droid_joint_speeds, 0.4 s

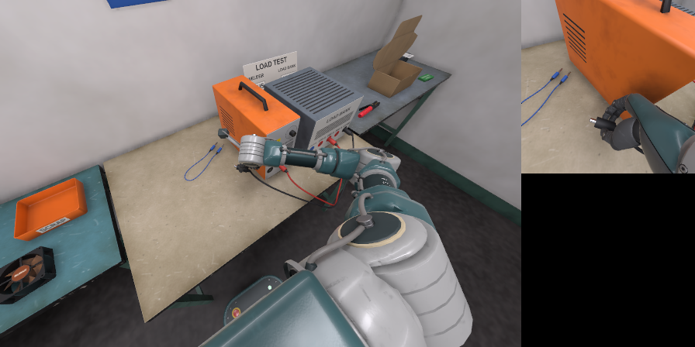R joints 35 55 -50 121 32 -89 119, 496 -200 133, 18 38 -91, 51 -82 -24, 16, tips 15 39 123, 23 69 125, 6 71 125, -10 43 56, -22 42 51. Torso joints 768. Base. Head -32 55. Camera 114 -43 679, 49 -31 -82, -53 -85 0

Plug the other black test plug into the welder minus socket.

[-0.38, 0.41, 0.16, 0.26, 0.05, -0.09, 0.55, 0.99, 0.000, 0.000, 0.000, 0.000, 0.000, 0.000, 0.000, 0.000, 0.000, 0.000, 0.000, 0.000, 0.000, 0.000, 0.000, 0.000, 0.000, 0.000, 0.000, 0.00, 0.00]
